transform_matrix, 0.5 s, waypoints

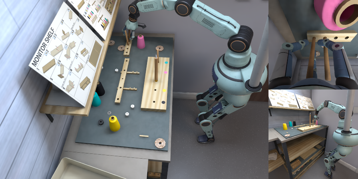R 659 -282 940, 25 -3 -97, 56 82 12, 30, tips 0 -23 146, 20 11 146, -20 12 146. Base. Camera 463 1076 2053, 9 -61 -79, -100 -6 -8
matrix: -0.790 0.561 0.246 0.659 0.573 0.819 -0.026 -0.282 -0.216 0.121 -0.969 0.940; gripper: 0.030; thumb: 0.000 -0.023 0.146; index: 0.020 0.011 0.146; middle: -0.020 0.012 0.146
base: 0.000 0.000 0.000

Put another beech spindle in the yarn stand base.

matrix: -0.790 0.561 0.246 0.659 0.573 0.819 -0.026 -0.282 -0.217 0.120 -0.969 0.940; gripper: 0.019; thumb: 0.000 -0.015 0.146; index: 0.015 0.008 0.146; middle: -0.014 0.009 0.146
